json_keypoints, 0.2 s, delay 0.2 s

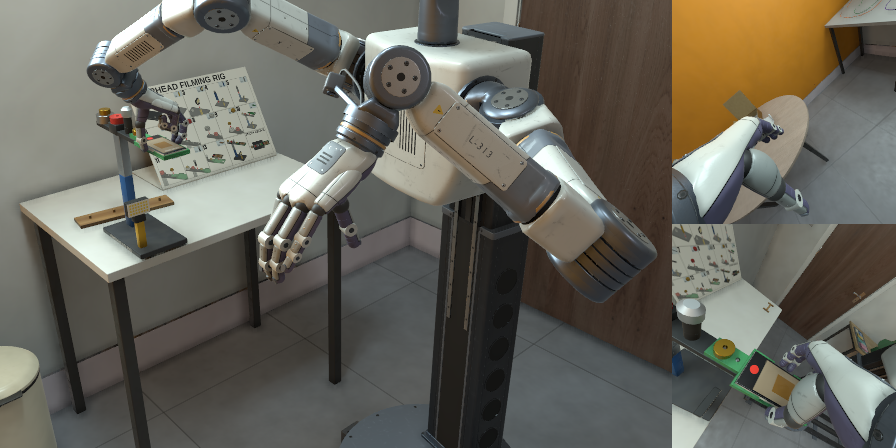R 415 -489 296, 0 -2 -100, -99 -17 0, 63, tips 15 7 124, 24 85 126, 6 85 125, -10 43 57, -22 41 51. L 520 347 433, 0 0 -100, -100 0 0, 96, tips 15 12 123, 21 -106 124, 4 -106 125, -13 -107 122, -28 -104 102. Base. Camera 896 992 841, -48 -76 -45, -84 54 0
{"right": {"points": [414.3, -485.7, 416.2, 455.6, -481.7, 296.1, 373.6, -495.6, 296.3], "thumb": [15.3, 7.0, 124.4], "index": [23.7, 85.2, 125.5], "middle": [6.3, 85.3, 125.2], "ring": [-9.7, 42.5, 56.5], "little": [-21.9, 41.2, 51.2]}, "left": {"points": [519.6, 347.3, 552.9, 461.6, 347.2, 432.9, 577.6, 347.3, 432.9], "thumb": [15.1, 12.0, 123.1], "index": [21.1, -105.7, 124.2], "middle": [4.0, -106.2, 125.3], "ring": [-12.5, -106.9, 121.5], "little": [-28.1, -104.4, 102.2]}, "base": [0.0, 0.0, 0.000]}

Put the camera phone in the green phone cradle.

{"right": {"points": [414.0, -482.5, 448.2, 461.2, -478.9, 328.3, 368.6, -493.7, 328.1], "thumb": [15.3, 2.0, 124.4], "index": [23.7, 91.2, 125.5], "middle": [6.3, 91.3, 125.2], "ring": [-9.7, 41.0, 64.3], "little": [-21.0, 38.5, 56.6]}, "left": {"points": [519.6, 347.2, 552.9, 461.6, 347.1, 432.9, 577.6, 347.2, 432.9]}}
